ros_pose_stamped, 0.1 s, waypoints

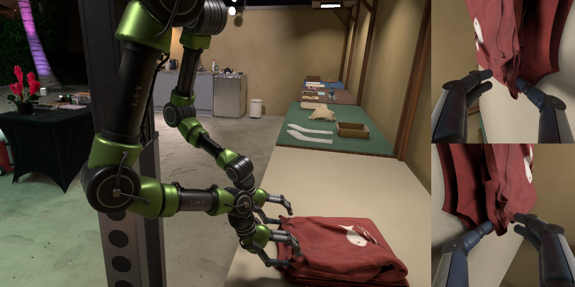R 383 -100 876, 88 5 -47, 47 2 88, 36, tips 0 -27 146, 12 26 147, -12 26 147. L 384 109 875, 88 -4 -47, -47 2 -88, 38, tips 0 29 145, 12 -26 147, -12 -26 147. Base. Camera 250 -807 1448, -12 94 -32, 99 12 1
right_pose: {position: {x: 0.3828, y: -0.0998, z: 0.8756}, orientation: {x: 0.590, y: 0.622, z: 0.373, w: 0.353}}
right_gripper: {position: 0.0360}
right_thumb: {thumb_x: 0.0000, thumb_y: -0.0273, thumb_z: 0.1455}
right_index: {index_x: 0.0115, index_y: 0.0260, index_z: 0.1467}
right_middle: {middle_x: -0.0115, middle_y: 0.0256, middle_z: 0.1469}
left_pose: {position: {x: 0.3842, y: 0.1093, z: 0.8754}, orientation: {x: -0.591, y: 0.620, z: -0.373, w: 0.356}}
left_gripper: {position: 0.0376}
left_thumb: {thumb_x: 0.0000, thumb_y: 0.0290, thumb_z: 0.1454}
left_index: {index_x: 0.0115, index_y: -0.0258, index_z: 0.1468}
left_middle: {middle_x: -0.0115, middle_y: -0.0257, middle_z: 0.1466}
base: {forward: 0.0000, left: 0.0000, turn_left: 0.000}

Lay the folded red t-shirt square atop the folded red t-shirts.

right_pose: {position: {x: 0.3640, y: -0.1002, z: 0.8764}, orientation: {x: 0.589, y: 0.620, z: 0.377, w: 0.356}}
right_gripper: {position: 0.0377}
right_thumb: {thumb_x: 0.0000, thumb_y: -0.0276, thumb_z: 0.1455}
right_index: {index_x: 0.0115, index_y: 0.0264, index_z: 0.1467}
right_middle: {middle_x: -0.0115, middle_y: 0.0276, middle_z: 0.1469}
left_pose: {position: {x: 0.3653, y: 0.1099, z: 0.8762}, orientation: {x: -0.589, y: 0.620, z: -0.374, w: 0.359}}
left_gripper: {position: 0.0405}
left_thumb: {thumb_x: 0.0000, thumb_y: 0.0311, thumb_z: 0.1452}
left_index: {index_x: 0.0115, index_y: -0.0271, index_z: 0.1467}
left_middle: {middle_x: -0.0115, middle_y: -0.0270, middle_z: 0.1466}
base: {forward: -0.0001, left: -0.0002, turn_left: 0.000}
